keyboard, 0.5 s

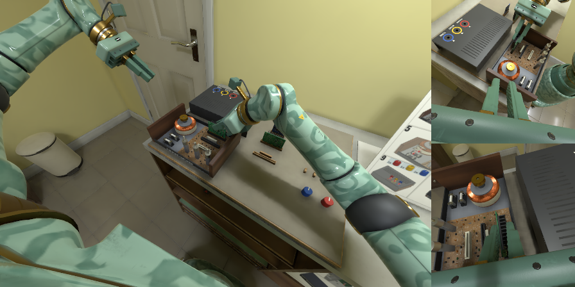R 8 338 371, -59 70 40, 56 -1 83, 13. L -211 214 465, 68 71 -17, -24 0 -97, 14. Base. Head 24 49. Camera 1265, 0 76 65, 100 0 0

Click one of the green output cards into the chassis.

R> f12 x13
